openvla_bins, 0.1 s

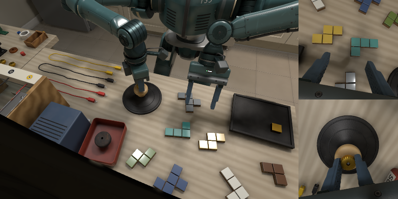R -33 -53 617, 5 58 82, 29 77 -56, 25. L 162 9 536, -11 91 40, -96 -21 20, 68. Base. Camera 555, -5 -57 -82

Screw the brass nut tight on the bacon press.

127 129 128 126 128 129 98 128 128 128 128 128 128 157 128 128 128
